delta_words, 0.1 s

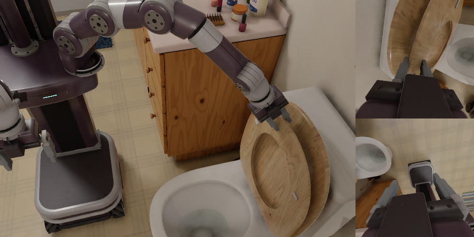R -357 657 410, 0 100 0, -97 0 -24, 94. L 317 734 595, 59 80 -1, -77 56 -31, 34. Camera 1604, 0 77 64, 100 -1 0

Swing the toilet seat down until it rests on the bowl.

R right 0 tipaway 0 L left 29 near 7 cw 1 close 2
